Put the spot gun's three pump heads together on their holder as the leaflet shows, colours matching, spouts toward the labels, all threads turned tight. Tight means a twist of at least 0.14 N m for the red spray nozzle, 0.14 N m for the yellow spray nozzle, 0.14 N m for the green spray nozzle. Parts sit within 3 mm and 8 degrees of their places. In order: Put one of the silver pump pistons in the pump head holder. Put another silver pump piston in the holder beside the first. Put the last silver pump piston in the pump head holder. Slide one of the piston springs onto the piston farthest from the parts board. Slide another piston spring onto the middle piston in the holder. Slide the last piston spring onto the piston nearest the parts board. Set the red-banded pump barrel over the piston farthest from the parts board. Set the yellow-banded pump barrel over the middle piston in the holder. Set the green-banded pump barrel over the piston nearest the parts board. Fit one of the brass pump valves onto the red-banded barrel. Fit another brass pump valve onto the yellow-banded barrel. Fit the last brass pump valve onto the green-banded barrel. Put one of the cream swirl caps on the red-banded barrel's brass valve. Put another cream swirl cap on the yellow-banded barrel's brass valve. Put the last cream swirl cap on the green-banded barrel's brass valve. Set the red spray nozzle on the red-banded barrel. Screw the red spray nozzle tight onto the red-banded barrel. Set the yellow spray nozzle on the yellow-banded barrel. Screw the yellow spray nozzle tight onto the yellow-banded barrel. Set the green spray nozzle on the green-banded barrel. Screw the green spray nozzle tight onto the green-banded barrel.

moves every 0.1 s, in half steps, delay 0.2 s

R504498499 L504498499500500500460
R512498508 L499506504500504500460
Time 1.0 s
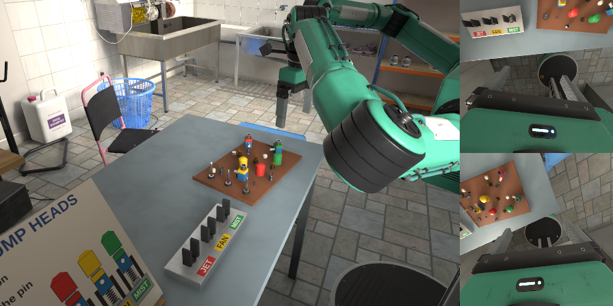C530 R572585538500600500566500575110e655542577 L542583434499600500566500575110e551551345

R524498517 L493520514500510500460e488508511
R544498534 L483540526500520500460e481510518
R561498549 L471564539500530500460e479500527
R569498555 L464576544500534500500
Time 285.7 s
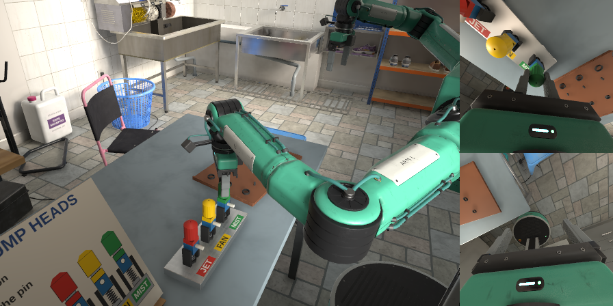C530 R606585565500600500566500575110e692547594 L500632425499600499493501600029e546584345

L502498500500598500500
L502498500500598500500
L502498500500598502500
L504498499498598502500
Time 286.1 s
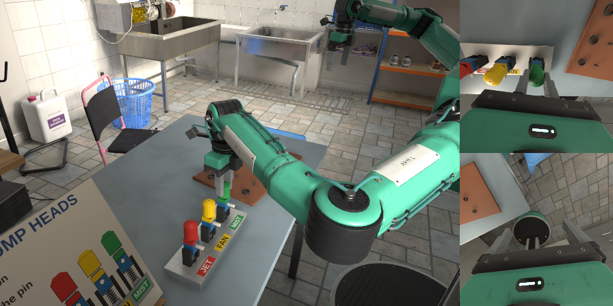C530 R606585565500600500566500575110e692547594 L500632425499600500562501578029e546584345

L504498499498598502500
L502498500498596500500
L502498500500598500500
L502498500500594502500
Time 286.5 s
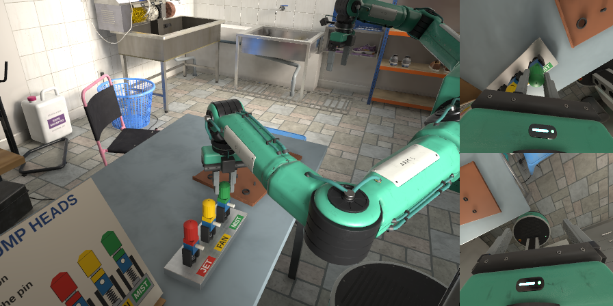C530 R606585565500600500566500575110e692547594 L500632425498600500600502505029e546584345

L502498500500572502500e496494503
L502498500498550500500
L502498500500542500500
L502498498500538502500
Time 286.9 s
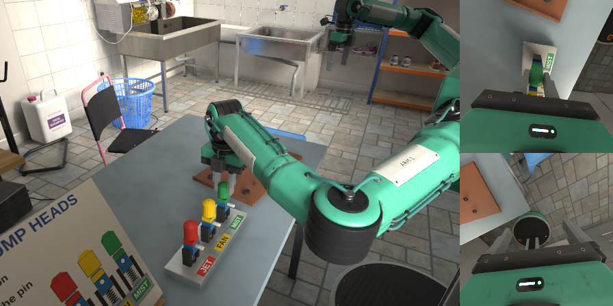C530 R606585565500600500566500575110e692547594 L500632425499600500587501450029e546584345

L502498498500528502500
L502498498500518500500
L502498500500498500500
hold
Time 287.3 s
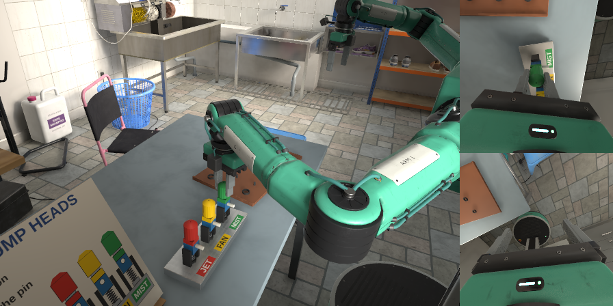C530 R606585565500600500566500575110e692547594 L500632425499600500570501429029e546584345

hold
hold
hold
L502498500500500500512
hold
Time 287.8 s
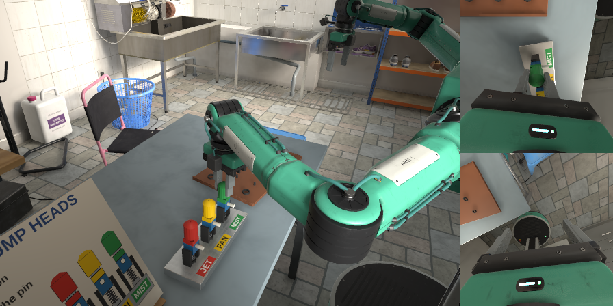C530 R606585565500600500566500575110e692547594 L500632425499600500570501429029e546584345

hold
hold
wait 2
L502480500
L502462500
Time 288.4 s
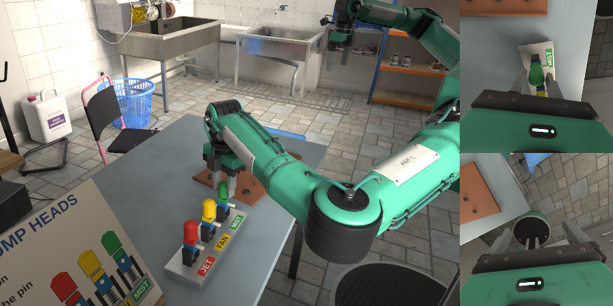C530 R606585565500600500566500575110e692547594 L500632425499600500570500429041e546584345

L504444499
L506434499
L507440493
L510452488500494500500
